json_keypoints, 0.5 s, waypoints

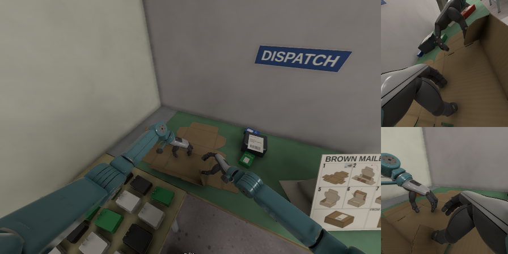R 501 -9 56, 10 77 -63, 99 1 17, 53, tips 14 11 124, 21 80 125, 4 80 125. L 576 115 17, 1 0 -100, -34 94 -1, 53, tips 16 -14 124, 21 -83 125, 4 -81 125. Base. Camera 146 10 603, 75 10 -65, 13 -99 0
{"right": {"points": [489.4, -101.8, 131.5, 464.7, -9.6, 50.0, 537.0, -8.5, 62.3], "thumb": [14.5, 11.4, 123.9], "index": [21.1, 80.0, 125.0], "middle": [4.1, 79.7, 125.2]}, "left": {"points": [575.5, 115.3, 136.8, 564.2, 149.3, 16.5, 588.8, 80.2, 17.0], "thumb": [16.3, -13.6, 123.5], "index": [21.3, -82.6, 124.9], "middle": [3.8, -81.2, 124.8]}, "base": [0.0, 0.0, 0.000]}

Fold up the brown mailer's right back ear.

{"right": {"points": [537.4, -124.6, 157.3, 524.6, -70.7, 44.2, 598.7, -87.9, 53.6], "thumb": [15.1, 10.3, 124.0], "index": [21.0, 82.6, 124.9], "middle": [4.1, 81.9, 125.1]}, "left": {"points": [572.9, 117.8, 123.9, 560.6, 152.1, 3.8, 584.9, 83.1, 3.9], "thumb": [14.8, -12.6, 123.9], "index": [21.4, -82.3, 125.1], "middle": [4.1, -81.6, 125.4]}, "base": [-0.6, -0.1, 0.000]}
